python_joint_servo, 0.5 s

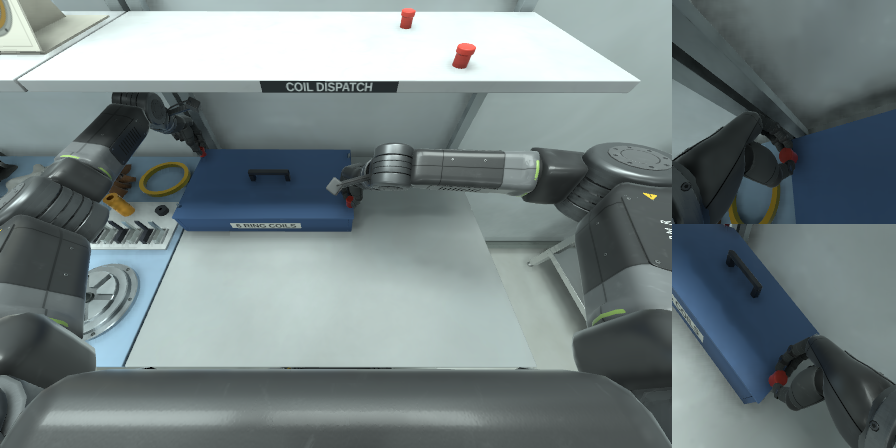R joints 85 34 -96 112 47 -64 67, 472 -40 108, 1 2 -100, 93 38 1, 16, tips 15 31 124, 25 63 125, 6 62 124, -10 42 57, -21 41 52. L joints 74 40 -62 45 60 -55 21, 684 440 107, 2 -6 -100, -96 -27 0, 17, tips 14 -31 124, 24 -61 125, 7 -64 125, -10 -43 56, -22 -42 51. Torso joints 296. Base. Head 0 54. Camera 84 2 574, 55 0 -84, 0 -100 0
right.servo_j([1.487, 0.592, -1.667, 1.958, 0.818, -1.124, 1.171])
right.gripper.move(0.016)
right.move_thumb(0.015, 0.031, 0.124)
right.move_index(0.025, 0.063, 0.125)
right.move_middle(0.006, 0.062, 0.124)
right.move_ring(-0.010, 0.042, 0.057)
right.move_little(-0.021, 0.041, 0.052)
left.servo_j([1.290, 0.706, -1.079, 0.785, 1.049, -0.959, 0.361])
left.gripper.move(0.017)
left.move_thumb(0.014, -0.031, 0.124)
left.move_index(0.024, -0.061, 0.125)
left.move_middle(0.007, -0.064, 0.125)
left.move_ring(-0.010, -0.043, 0.056)
left.move_little(-0.022, -0.042, 0.051)
torso.move(0.296)
base.move(0.000, 0.000, 0.000)
head.move(0.000, 0.948)

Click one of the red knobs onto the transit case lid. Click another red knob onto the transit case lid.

right.servo_j([1.471, 0.590, -1.673, 1.954, 0.798, -1.117, 1.176])
right.gripper.move(0.001)
right.move_thumb(0.021, 0.067, 0.107)
right.move_index(0.021, 0.044, 0.118)
right.move_middle(0.006, 0.044, 0.115)
right.move_ring(-0.010, 0.043, 0.056)
right.move_little(-0.021, 0.042, 0.052)
left.servo_j([1.279, 0.699, -1.077, 0.771, 1.048, -0.944, 0.355])
left.gripper.move(0.002)
left.move_thumb(0.015, -0.052, 0.116)
left.move_index(0.022, -0.053, 0.122)
left.move_middle(0.006, -0.051, 0.119)
left.move_ring(-0.010, -0.043, 0.055)
left.move_little(-0.021, -0.041, 0.052)
head.move(-0.001, 0.948)
